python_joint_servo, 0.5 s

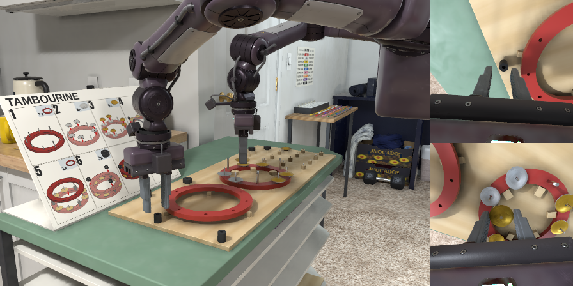R joints 99 4 -109 85 -72 11 141, 460 37 83, -1 -1 -100, 50 -86 0, 39. L joints 101 58 -119 92 -70 5 98, 492 357 51, 0 0 -100, -42 -91 0, 30. Torso joints 768. Base. Camera 24 887 334, 51 -83 -22, -85 -52 0
right.servo_j([1.730, 0.065, -1.904, 1.489, -1.265, 0.185, 2.469])
right.gripper.move(0.039)
left.servo_j([1.761, 1.016, -2.075, 1.598, -1.223, 0.086, 1.709])
left.gripper.move(0.030)
torso.move(0.768)
base.move(0.000, 0.000, 0.000)

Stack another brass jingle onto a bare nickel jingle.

right.servo_j([1.680, -0.037, -1.921, 1.359, -1.244, 0.177, 2.450])
right.gripper.move(0.029)
left.servo_j([1.761, 1.015, -2.074, 1.599, -1.223, 0.086, 1.710])
